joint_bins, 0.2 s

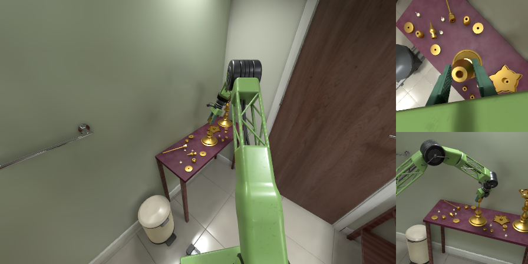R joints 10 50 77 28 66 -123, 983 -60 903, -7 44 -89, 99 16 0, 42. Torso joints 566. Base. Head -9 35. Camera 27 182 1504, 81 -12 -58, -15 -99 0

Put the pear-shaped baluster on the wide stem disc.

128 128 129 128 127 127 81 128 128 128 128 128 128
